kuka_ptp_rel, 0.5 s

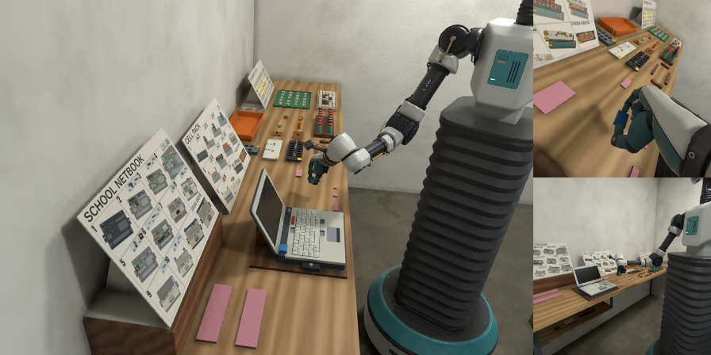R joints 19 14 70 -24 -104 131, 410 -459 68, 17 -17 -97, -71 -70 0, 15, tips 18 26 107, 18 66 108, 7 45 63, -10 43 56, -22 41 51. Torso joints 450. Base. Camera 1528 180 810, -69 -52 -50, -62 79 3

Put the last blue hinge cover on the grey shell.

PTP_REL {A1 0.02, A2 -0.05, A3 0.00, A4 -0.07, A5 -0.03, A6 0.00}
GRIP(0.0)
SET_base({forward 106.2, left 73.5, turn_left -5.52})
